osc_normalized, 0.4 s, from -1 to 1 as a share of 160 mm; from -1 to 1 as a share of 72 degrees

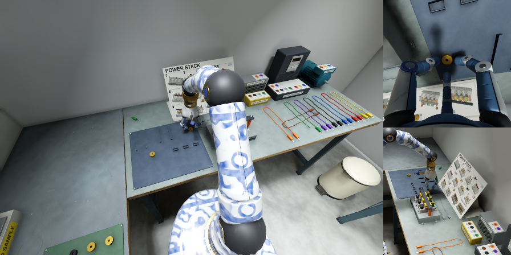R 580 24 43, 0 0 -100, 59 81 0, 34, tips 0 -25 147, 22 13 147, -22 12 147. Base. Camera 16 135 690, 64 -13 -76, -20 -98 0

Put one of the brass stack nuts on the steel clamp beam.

[-0.007, -0.003, -0.128, -0.001, -0.007, 0.000, 0.51, 0.000, 0.000, 0.000, 0.000, 0.000, 0.000, 0.000, 0.000, 0.000, 0.000, 0.000, 0.000]
